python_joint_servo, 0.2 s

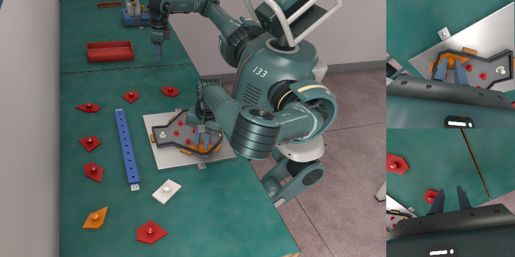R joints 137 87 -120 122 -79 103 -125, 328 -383 108, -1 0 -100, -34 -94 0, 30. L joints 115 33 -109 134 -77 72 146, 286 91 43, 0 -1 -100, 76 -65 0, 18. Torso joints 253. Base. Camera 588 813 762, -26 -72 -64, -96 28 8
right.servo_j([2.392, 1.512, -2.102, 2.129, -1.376, 1.797, -2.173])
right.gripper.move(0.030)
left.servo_j([2.013, 0.572, -1.897, 2.342, -1.347, 1.254, 2.542])
left.gripper.move(0.018)
torso.move(0.253)
base.move(0.000, 0.000, 0.000)

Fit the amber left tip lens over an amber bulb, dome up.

left.servo_j([2.010, 0.576, -1.902, 2.346, -1.355, 1.252, 2.542])
left.gripper.move(0.000)
